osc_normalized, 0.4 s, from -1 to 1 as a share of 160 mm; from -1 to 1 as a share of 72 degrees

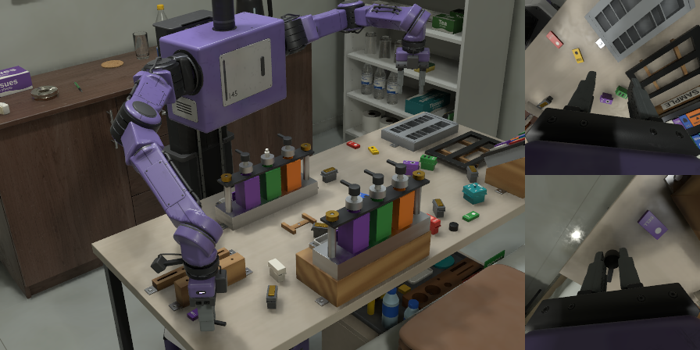R 559 -570 41, 0 0 -100, -69 72 0, 23. L 399 420 201, 0 0 -100, 84 54 0, 50. Base. Camera 1383 -1218 926, -62 62 -47, 72 69 -5

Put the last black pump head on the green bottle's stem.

[-0.021, 0.282, 0.256, 0.004, 0.001, 0.162, 1.00, 0.000, 0.000, 0.000, 0.000, 0.000, 0.000, -0.07, 0.000, 0.000, 0.000]
